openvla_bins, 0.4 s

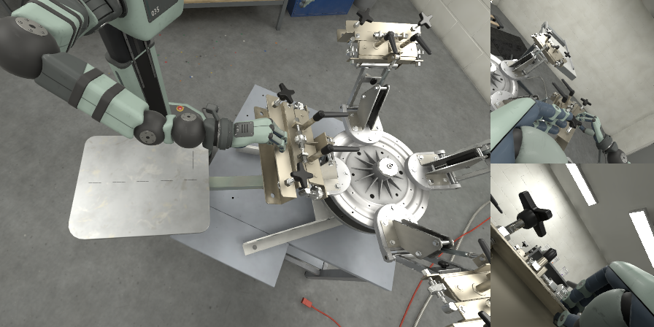R 76 -52 558, 68 30 67, 73 -28 -62, 0, tips 12 32 103, 17 43 105, 4 44 104, -12 44 104. L 112 -424 561, -70 58 -43, -62 -79 -6, 81, tips 13 10 103, 18 -89 104, 3 -89 105, -11 -90 102. Camera 723, 12 -41 -90

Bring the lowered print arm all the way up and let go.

127 127 127 128 128 128 0 124 107 138 129 140 133 128 131 129 127 133 130 128 128 128 128 128 128 255 128 128 128 128 128 128 128 128 128 128 128 128
